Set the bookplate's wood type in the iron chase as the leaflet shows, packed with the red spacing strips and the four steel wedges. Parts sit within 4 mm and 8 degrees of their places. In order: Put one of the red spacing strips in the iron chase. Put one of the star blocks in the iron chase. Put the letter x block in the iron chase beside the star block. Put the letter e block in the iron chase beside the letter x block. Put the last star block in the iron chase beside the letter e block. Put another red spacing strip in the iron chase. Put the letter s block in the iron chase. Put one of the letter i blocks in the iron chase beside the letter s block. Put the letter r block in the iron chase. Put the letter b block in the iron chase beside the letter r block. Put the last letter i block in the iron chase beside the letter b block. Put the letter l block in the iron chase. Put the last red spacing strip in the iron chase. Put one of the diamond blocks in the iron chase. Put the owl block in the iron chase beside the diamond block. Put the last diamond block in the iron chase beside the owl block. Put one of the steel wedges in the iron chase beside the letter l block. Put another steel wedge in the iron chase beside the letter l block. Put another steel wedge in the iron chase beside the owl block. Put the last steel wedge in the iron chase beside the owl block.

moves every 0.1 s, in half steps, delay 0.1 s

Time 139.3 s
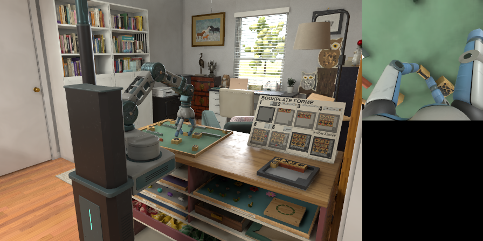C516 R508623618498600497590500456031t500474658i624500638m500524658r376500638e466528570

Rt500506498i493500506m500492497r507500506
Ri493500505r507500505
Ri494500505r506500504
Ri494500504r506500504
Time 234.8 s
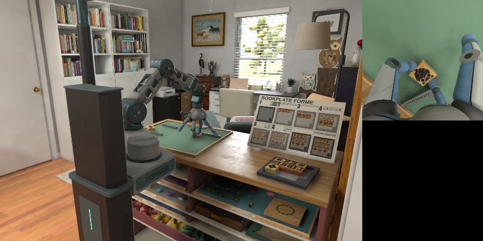C516 R525623611500600500541500591046t500467657i615500645m500532658r384500645e478524568

R500488500i495500504r502500501
R500466500i495500503
R504444494i495500503
R511428485
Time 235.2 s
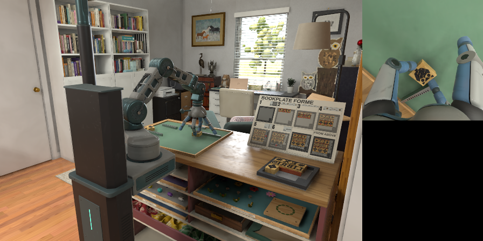C516 R525619611500600501541500591046t500467657i608500650m500532658r387500647e477522568

R522436467498502500500
R535458446498504500500
R550482421500506500500
R566494397500506500500
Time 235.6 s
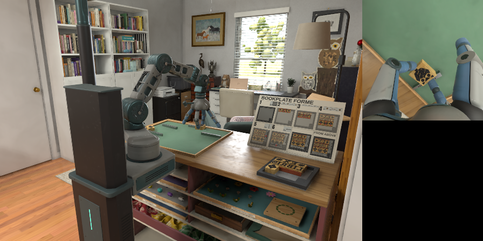C516 R531607603500600500543500590046t500467657i606500651m500532658r387500647e476517563

R574498384500508500500e534498462
R579500378498508502500e538504462
R579500376498508500500
R579502376500508500500
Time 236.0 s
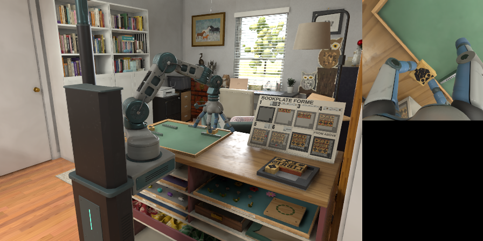C516 R547607578500600500547500588046t500467657i606500651m500532658r387500647e483516554

R579500376500510500500
R579500376498510500500
R579500376498508500500
R579500376500508500500
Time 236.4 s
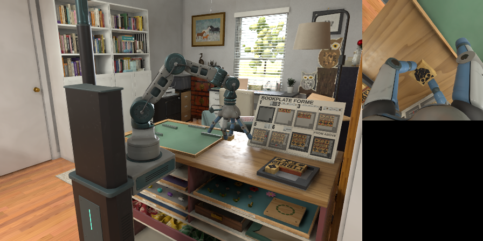C516 R564607552499600500553500585046t500467657i606500651m500532658r387500647e495517546

R579500376500508498500e569526452
R579500376498508498500
R577500376498510498500
R579504376500510500500
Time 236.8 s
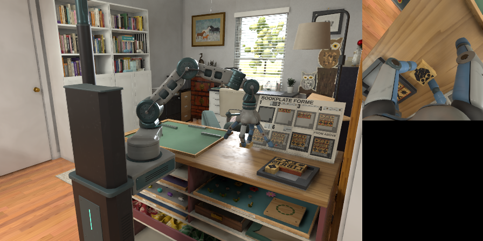C516 R580607525500600500558500582046t500467657i606500651m500532658r387500647e510522536

R579510378500508500500
R577520380500508498500
R568528391500508498500
R557532409498506498500e563546445
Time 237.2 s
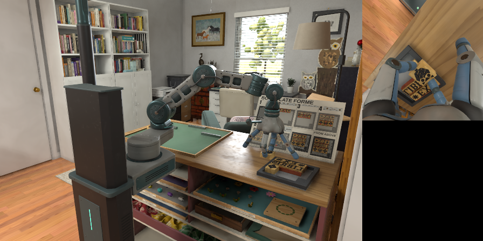C516 R597610500499600500563500578046t500467657i606500651m500532658r387500647e528529523

R544530434498504498500
R528524459
R515514479500502498500
R506506494
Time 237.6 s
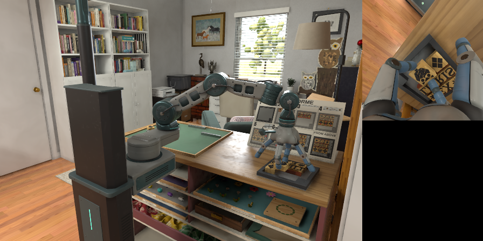C516 R605616487499600500565501576046t500467657i606500651m500532658r387500647e539537513

hold
hold
hold
R500512500m500493498
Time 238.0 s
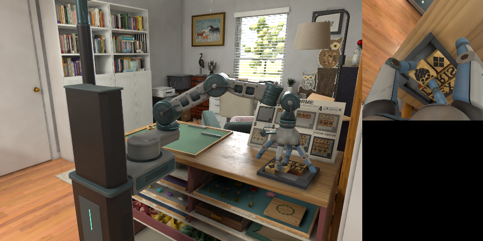C516 R606616486500600500565500576046t500467657i606500651m500532658r387500647e540538512

R500526500r499500499
R500530500i501500500m500494498
R500524500t500504499i502500499r498500499
R496516504i503500498
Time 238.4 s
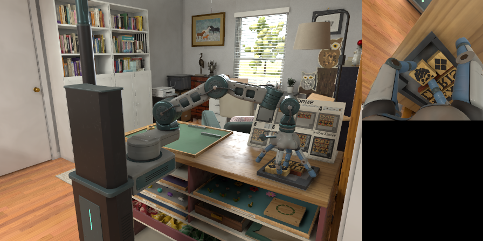C516 R606621486500600500565500576046t500468657i606500651m500533658r386500647e540539512

R494510506r498500498
Ri502500499
Ri502500499
hold
Ri501500499r499500499
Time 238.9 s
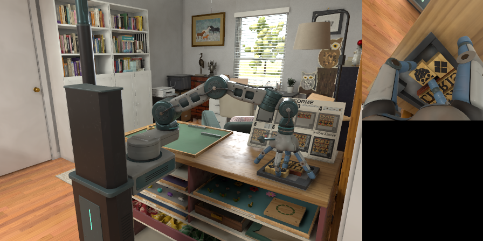C516 R605623487500600500565500576046t500467658i610500649m500533658r384500645e540540513

Rt500503499m500496499
Rt500501500m500499500r499500500
Rt500499500i500500501m500501500r501500500
R500500500t500497500m500503500
Rt500496500m500504500
Ri500500499m500504500
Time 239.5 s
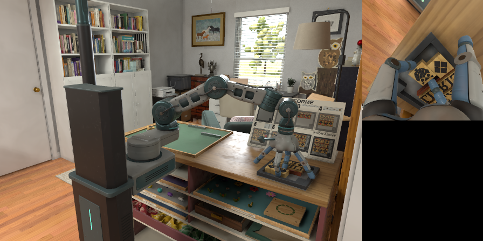C516 R605623487500600500565500576049t500466658i611500649m500534658r385500645e540540512

Rt500497500i499500500r499500500
Rt500497500m500505500
R500500498502500496500t500497500
R500494494515500485500m500505501
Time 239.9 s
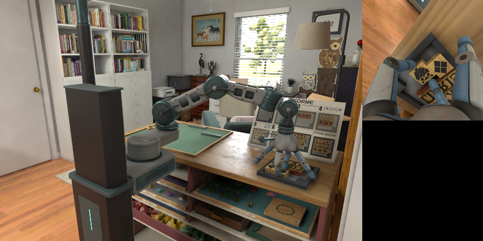C516 R605623487500600500565500576052t500464657i609500649m500535657r384500645e540540513

R500490492529500476500t500497501m500505501
R502490498527500477500m500503501
R506496508519500485500m500499500
R511502517510500493500
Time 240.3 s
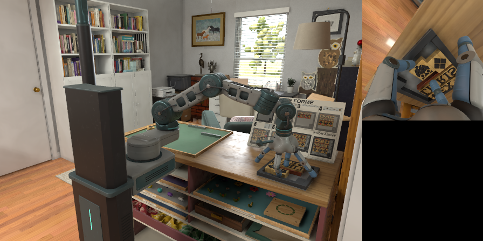C516 R606621487514598515564480574059t500462658i609500649m500539658r384500645e535537505

R511502513t500501500
R510500509
R506500506
hold
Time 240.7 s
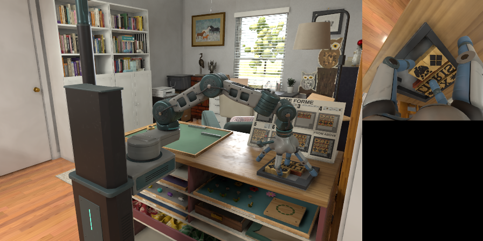C516 R608621490516597518564476573057t500462658i609500649m500538658r384500645e536537504

hold
hold
R496496496t500501500
R494492494
R494478496i503500498r499500499
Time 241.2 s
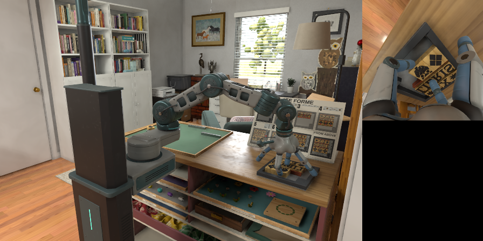C516 R608621489516597518563476573056t500462658i609500649m500538658r384500645e536537504

R496462500i508500494r496500496
R492446508498498502500i511500492r494500495
R481438519496496504500t500497500i510500492m500502500r494500495
R464454540492492508500i507500494r496500496e470478542
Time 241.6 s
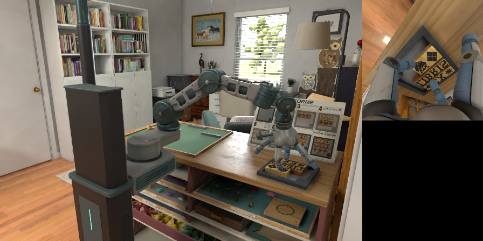C516 R606612490515597517563477574056t500463658i618500643m500538658r380500642e534533505

R447476559489488509500i504500496
R428490580485484511500r498500498
R413496595483482513500i502500499
R402498605483480511500
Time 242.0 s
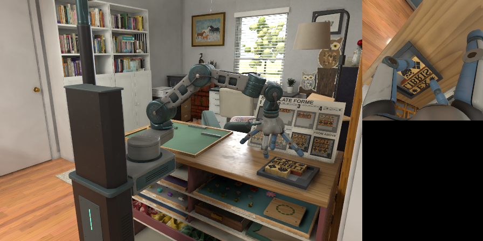C516 R594607503508599510557487581061t500460658i623500639m500540658r377500639e524528517

R398500607485480509500
R396500607488480507500
R396500607490478507500
R398500607494478506500
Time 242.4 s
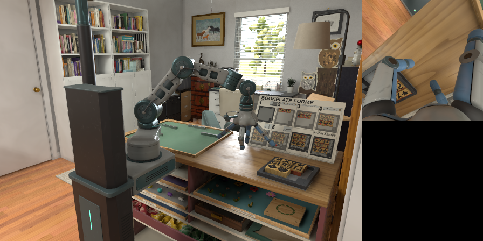C516 R572607526502600502545498590061t500460658i624500638m500540658r376500638e505520533

R398502605498480504500e408478537
R396502605500480502500
R396500605500480502500
R400500605500480502500
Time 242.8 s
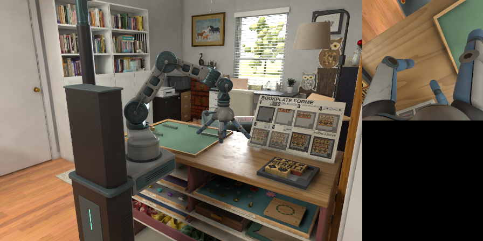C516 R550607548501600500531500595061t500460658i624500638m500540658r376500638e485515542

R400500605500478502500
R398500605500478502500
R398500607500480502500
R400500607502480502500
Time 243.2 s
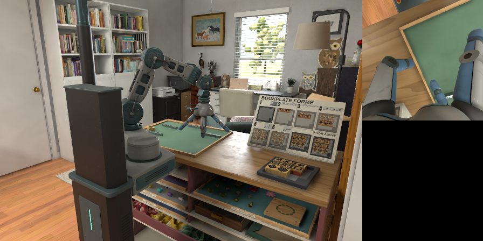C516 R528607570501600500516500599061t500460658i624500638m500540658r376500638e469511546

R400500605502478500500
R398500603500478500500
R400500605500480502500e461510524
R400500607502480502500e465514526
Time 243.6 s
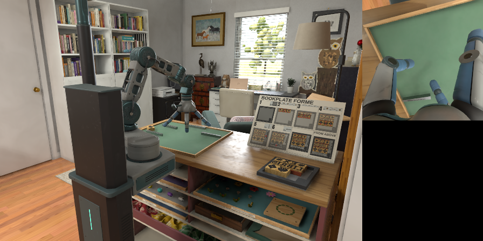C516 R507607592501600499500501600061t500460658i624500638m500540658r376500638e458510550

R398500605502478502500e468516532
R400500605502478500500
R400500605500480500500
R400502605502480500500
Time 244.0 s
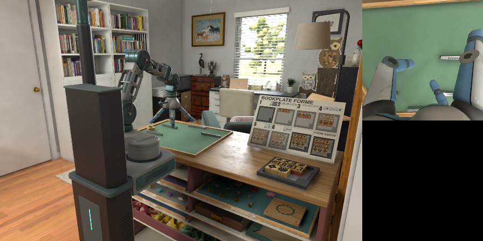C516 R485607614500600499485501599061t500460658i624500638m500540658r376500638e450513557

R400504605502478502500
R402510601502480502500
R409518597502480500500e475542563
R419524586502482500500e477544559
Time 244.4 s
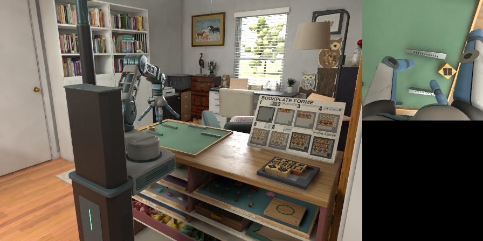C516 R463608636500600499471501596061t500460658i624500638m500540658r376500638e445518569

R434526569502486500500e481540551
R459522546502492502500e490530534
R479514527502494502500
R491506514
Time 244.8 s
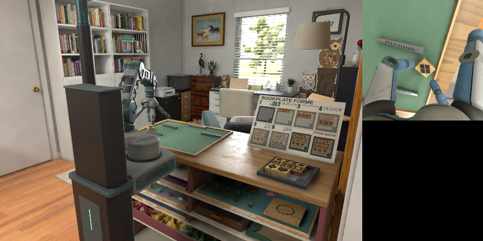C516 R451613649500600499462501593061t500460658i624500638m500540658r376500638e441527580

hold
hold
hold
R502518498
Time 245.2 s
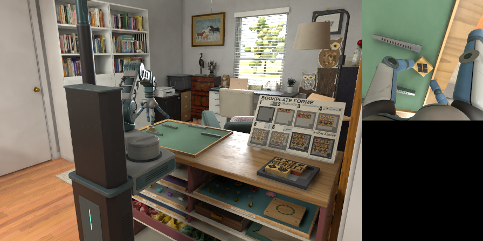C516 R450614650500600500461500592061t500460658i624500638m500540658r376500638e440528582

R502536500
R500540500
R500532500
R500522500
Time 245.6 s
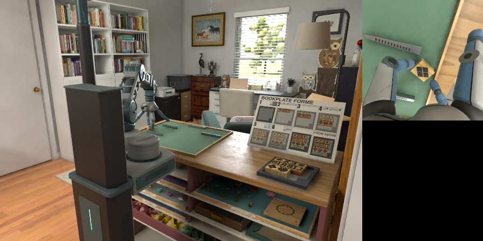C516 R450620650500600500461500592061t500460658i624500638m500540658r376500638e441530583

R502514498t500506500m500494500
R502508500
R500502500t500506500
Rt500506500m500494500
